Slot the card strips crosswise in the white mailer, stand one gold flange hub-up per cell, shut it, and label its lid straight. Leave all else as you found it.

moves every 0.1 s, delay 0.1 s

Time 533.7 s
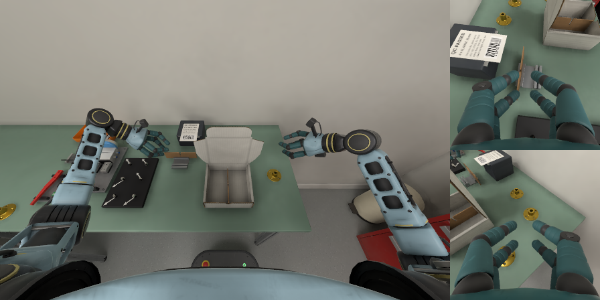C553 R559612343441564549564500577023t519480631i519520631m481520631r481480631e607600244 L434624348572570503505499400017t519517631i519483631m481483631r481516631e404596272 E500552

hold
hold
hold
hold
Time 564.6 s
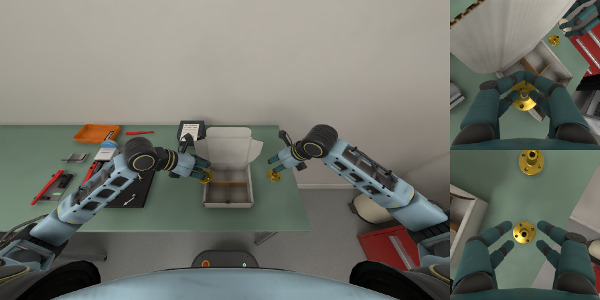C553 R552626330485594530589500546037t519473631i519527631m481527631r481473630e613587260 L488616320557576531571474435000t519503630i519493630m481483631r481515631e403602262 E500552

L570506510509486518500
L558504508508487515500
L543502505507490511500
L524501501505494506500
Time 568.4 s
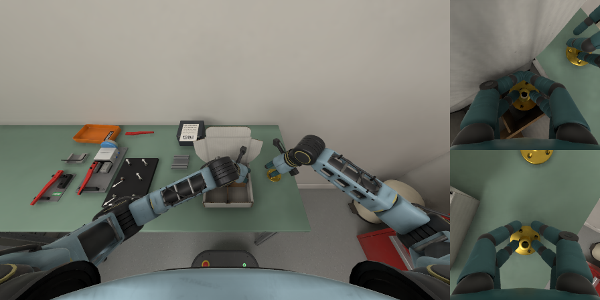C553 R551638332484595528588501547011t519489631i519516631m481519631r481482631e610591259 L515635327530582549586500448000t519503630i519493630m481483631r481515631e430608272 E500552

Rt500506500i500495500 Lt500480488m500504498r500496498
Ri500494500r500500501 Lm500493500r500507500
Ri500494500r500500501 Lm500492499r500508499
Ri500494500r500500501 Lm500492499r500507499
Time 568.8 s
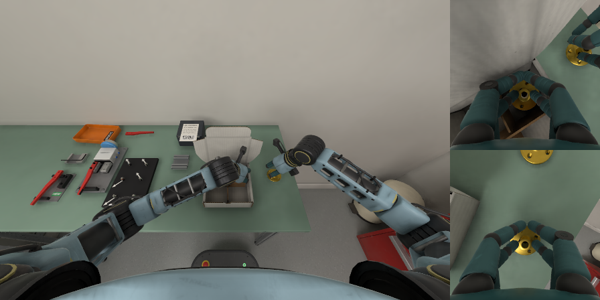C553 R551638332484595528588501547000t519495631i519510631m481519631r481481631e610591259 L515635327530582549586500448000t519503630i519493630m481480631r481518631e430608272 E500552

Ri500496499m500499499r500502499 Lm500498500r500502500
Rt500506497i500491496m500490497r500510497 Lm500503501r500498501
Rt500514492i500479488m500478491r500523490 Lm500505501r500496501
Rt500523486i500469479m500467483r500533482
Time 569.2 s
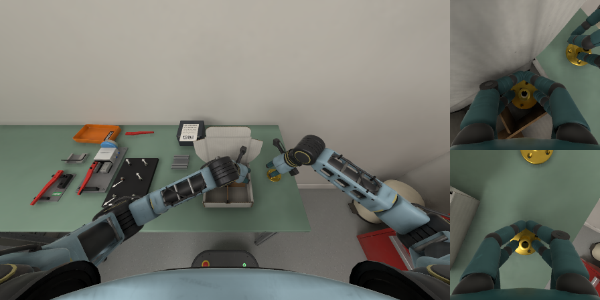C553 R551638332484595528588501547000t519496631i519508631m481518631r481483631e610591259 L515635327530582549586500448000t519503630i519493630m481477631r481521631e430608272 E500552

Rt500524484i500466475m500464479r500536478
hold
hold
Rm500465479 L499496499
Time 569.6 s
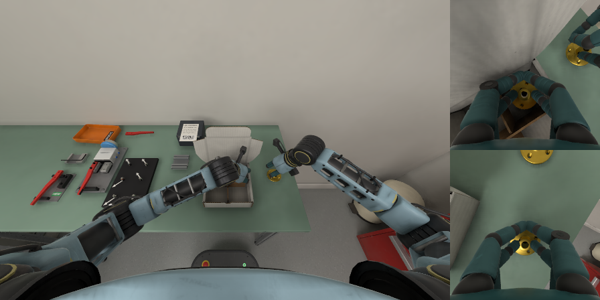C553 R551638332484595528588501547000t519498630i519507631m481516631r481484631e610591259 L515635327530582549586500448000t519503630i519493630m481480631r481519631e430608272 E500552

R499499499501499500500 L499492499
R499495499501500500500 L499483498
R499489499500501500500 L499474496
R500476498 L499467493
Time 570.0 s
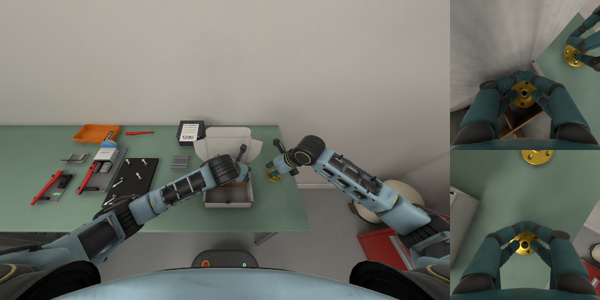C553 R551637331484594529588500547000t519498630i519507631m481516631r481484631e610591259 L515630327530582549586500448000t519503630i519493630m481480631r481519631e431608273 E500552

R500465497500501500500 L498465490e505493510
R501464497 L498470490e504493509
R500472497 L498479492
R500483498 L499488495
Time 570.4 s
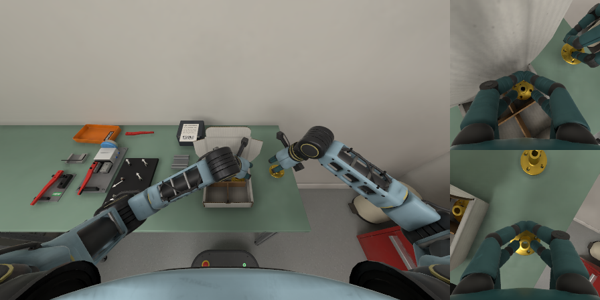C553 R551625331484594529589500547000t519498630i519507631m481516631r481484631e611588260 L515619324530582549586500448000t519503630i519493630m481480631r481519631e432606276 E500552

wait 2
R499498499
hold
R498498498 L498499498t500494496i500515492m500508500r500493500
R493497493499499503500 L493496495499505500500t500509501i500495501
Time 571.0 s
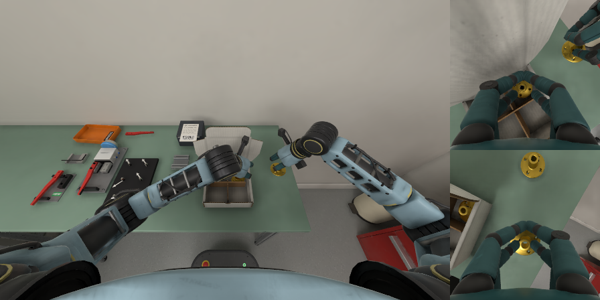C553 R551624331484594529588501547000t519498630i519507631m481516631r481484631e612587261 L515618323530582549586500448000t519503630i519493630m481480631r481518631e432606276 E500552

R486494485497497507500 L487491490497511500500
R474487475495494511500 L475483483494520499500
R462480466492492513500 L463476477493528499500r500499500
R452476463490494512500 L453471479493533497500
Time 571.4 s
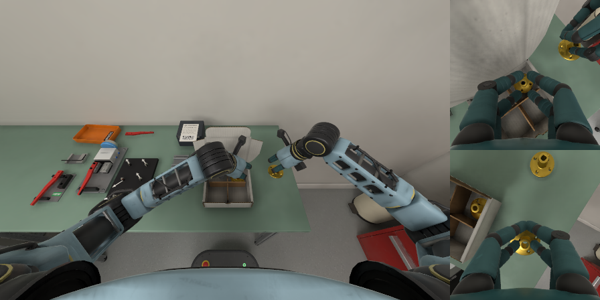C553 R545621325475594524586510550000t519498630i519507631m481516631r481484631e612588259 L509615319537584540577497436006t519511631i519489631m481488631r481512631e423604275 E500552

R446477464489499509500e480513521 L447467485495534495500
R441483469489504505500 L445465494497531493500
R437490474491509500500 L445463502498528493500
R433498480495510496500 L447462510500524492500
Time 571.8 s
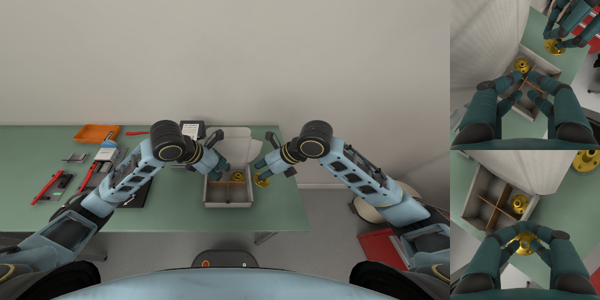C553 R527615313465593513584525548000t519498630i519507631m481516631r481484631e602593269 L492603315553583518546490412007t519512631i519488631m481488631r481512631e406598271 E500552

R431504484500509492500 L449461516502520492500
R431510489507504489500 L452461522504518492500
R435513492513498487500 L455463528505518493500
R447513495514495489500 L459466534507517493500
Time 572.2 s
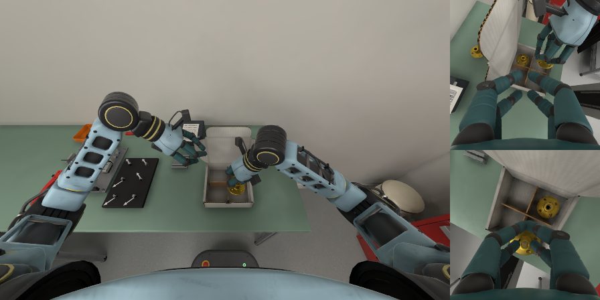C553 R503617308477596517590515540000t519498630i519507631m481516631r481484631e579598282 L475590320564577506522489403007t519512631i519488631m481488631r481512631e399591271 E500552

R462510497512494491500 L463470537509516493500
R480505498508496495500 L472476532509513494500
L482483523507509496500e500485512
L491490513504505499500e498489507
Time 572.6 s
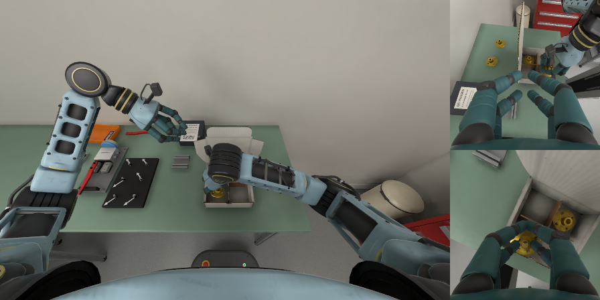C553 R491620308486595528589499546000t519498630i519507631m481516631r481484631e569597285 L463580332570571500503497400007t519512631i519488631m481488631r481512631e399586276 E500552

hold
R501500499
hold
hold
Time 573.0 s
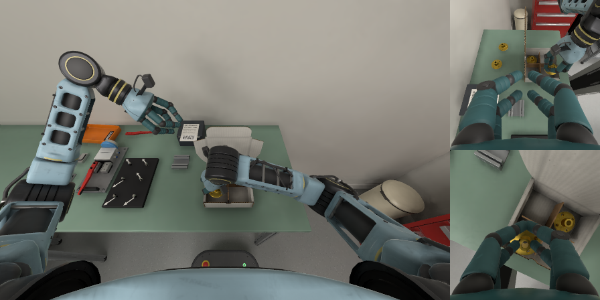C553 R490620308485595529588499547000t519498630i519507631m481516631r481484631e569597285 L461579335571571500500500400007t519512631i519488631m481488631r481512631e398584277 E500552

hold
hold
R502499499 L503500498
R503499499
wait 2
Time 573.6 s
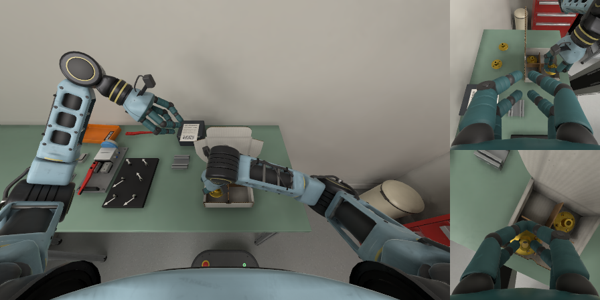C553 R491620308485595529588499547000t519498630i519507631m481516631r481484631e569597285 L461579335570571500501500400007t519512631i519488631m481488631r481512631e398584277 E500552

hold
R500503499
R501508499500499501500
R501515499e507502497
R501521499e508503495
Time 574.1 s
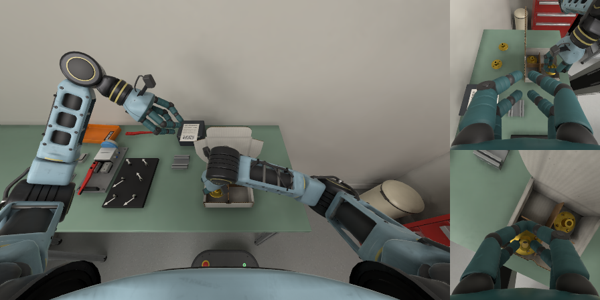C553 R491622308485595529588500547000t519498630i519507631m481516631r481484631e570598284 L461579334571571500501500400007t519512631i519488631m481488631r481512631e399584277 E500552

R501524498e507504494
R501524498
R501522496
R501519496
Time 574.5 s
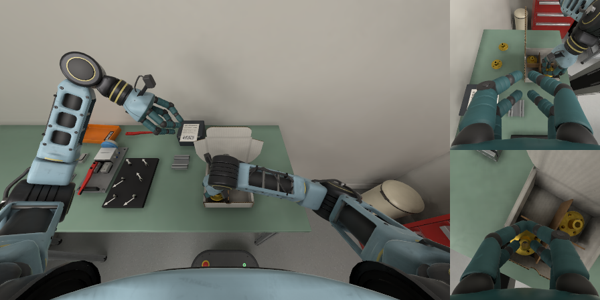C553 R491631308484595529588500548000t519498630i519507631m481516631r481484631e572600282 L461579334570571500501500400007t519512631i519488631m481488631r481512631e398584277 E500552

R502514496
R502509497
hold
hold
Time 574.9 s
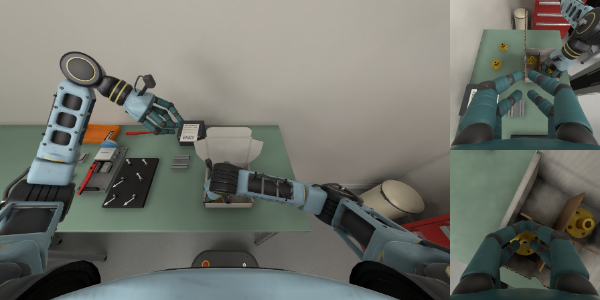C553 R491636307484595529588500548000t519498630i519507631m481516631r481484631e573601281 L461579335570571500501500400007t519512631i519488631m481488631r481512631e398584277 E500552

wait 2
Rt500522487m500503500r500497500
Rm500504500r500496500
Rm500505500r500495500
hold
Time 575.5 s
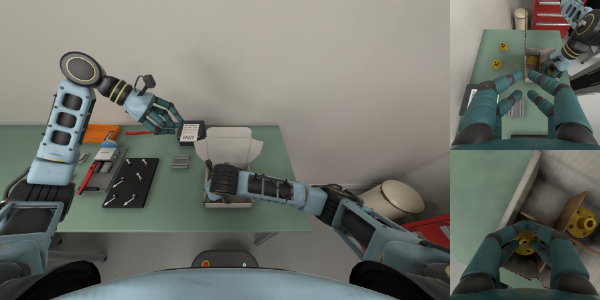C553 R491636307484595529588500548000t519497630i519507631m481519631r481481631e573601281 L461579335570571500501500400007t519512631i519488631m481488631r481512631e398584277 E500552

Rm500499500r500501500
hold
hold
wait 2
R500497499
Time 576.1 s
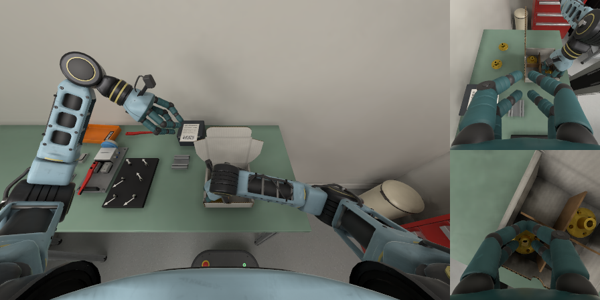C553 R491636307484595529588500548000t519497630i519507631m481518631r481481631e573601281 L461579335570571500501500400007t519512631i519488631m481488631r481512631e398584277 E500552

R500492499
R501483499
R501475499
R501467499
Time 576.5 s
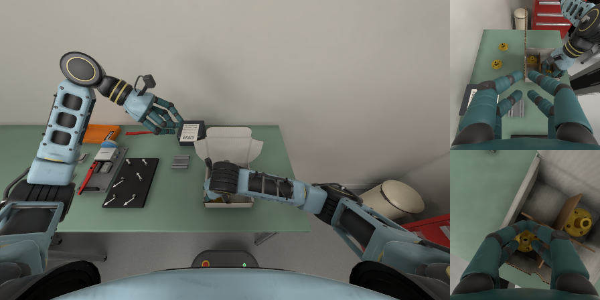C553 R491631307484595529588500548000t519497630i519507631m481518631r481482631e572600282 L461579335570571500501500400007t519512631i519488631m481488631r481512631e398584277 E500552

R501464498e493490512
R501469498
R501478498
R501488499
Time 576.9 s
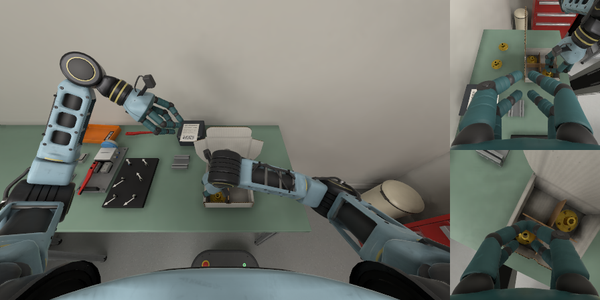C553 R491620306484595529588500548000t519497630i519507631m481518631r481482631e570597285 L461579335571571500501500400007t519512631i519488631m481488631r481512631e398584277 E500552

hold
R501498499
hold
hold
R510500500499498501500t500494499i500501498m500503501r500497500
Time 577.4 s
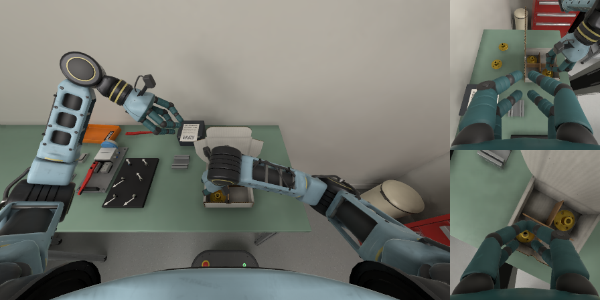C553 R491619306484595528588500548000t519497630i519507631m481518631r481482631e570597286 L461579335570571500501500400007t519512631i519488631m481488631r481512631e398584277 E500552

R521502501498496501500t500477500i500520500m500509500r500491500
R540504503497492503500
R555505505496489504500t500482501r500494500 L502499499
R565503509495487505500m500503500e572485471
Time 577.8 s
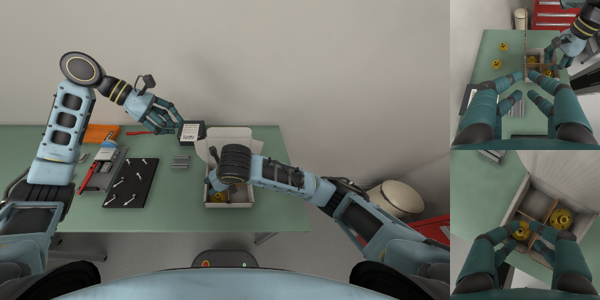C553 R500620307480595525585504553028t519478631i519522631m481525631r481474631e584597281 L462579335571571500501500400007t519512631i519488631m481488631r481512631e399584277 E500552

R568502513495487505500e571477467
R567498518496487506500
R564494523498488506500
R561490530500490506500 L500500499
